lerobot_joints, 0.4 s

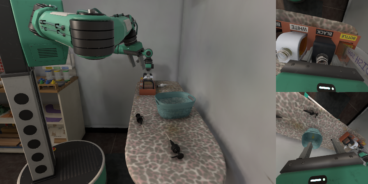R joints 65 73 -64 136 72 -83 47, 461 -299 1004, 33 8 -94, -25 97 0, 71. L joints 66 15 -70 46 65 -83 2, 763 173 794, -1 -1 -100, 44 90 -1, 56. Torso joints 650. Base. Camera 129 -1063 1170, 37 86 -35, 92 -40 -1
{"right_j1.pos": 65.0, "right_j2.pos": 73.2, "right_j3.pos": -64.0, "right_j4.pos": 136.2, "right_j5.pos": 72.0, "right_j6.pos": -82.8, "right_j7.pos": 46.9, "right_grip.pos": 64, "left_j1.pos": 66.1, "left_j2.pos": 14.7, "left_j3.pos": -69.9, "left_j4.pos": 45.7, "left_j5.pos": 64.9, "left_j6.pos": -83.3, "left_j7.pos": 2.1, "left_grip.pos": 51, "t1.pos": 649.6, "forward.pos": 0.0, "left.pos": 0.0, "turn_left.pos": 0.0}

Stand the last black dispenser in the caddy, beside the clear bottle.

{"right_j1.pos": 65.1, "right_j2.pos": 73.1, "right_j3.pos": -64.0, "right_j4.pos": 136.1, "right_j5.pos": 72.0, "right_j6.pos": -82.8, "right_j7.pos": 46.9, "right_grip.pos": 64, "left_j1.pos": 65.8, "left_j2.pos": 14.4, "left_j3.pos": -69.9, "left_j4.pos": 45.0, "left_j5.pos": 64.7, "left_j6.pos": -82.9, "left_j7.pos": 1.7, "left_grip.pos": 46, "t1.pos": 649.6, "forward.pos": 0.3, "left.pos": 0.1, "turn_left.pos": 0.0}
